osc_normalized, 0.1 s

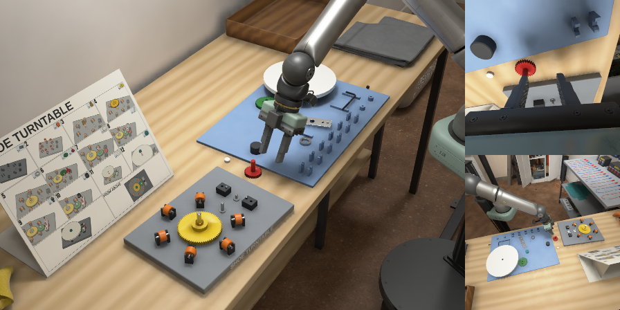R 572 -188 71, 36 9 -93, -25 97 -1, 44. Base. Camera 1254 827 1003, -39 -69 -61, -87 50 -1

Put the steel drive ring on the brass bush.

[-0.138, -0.058, -0.010, -0.001, 0.012, 0.007, 0.20, 0.000, 0.000, 0.000]
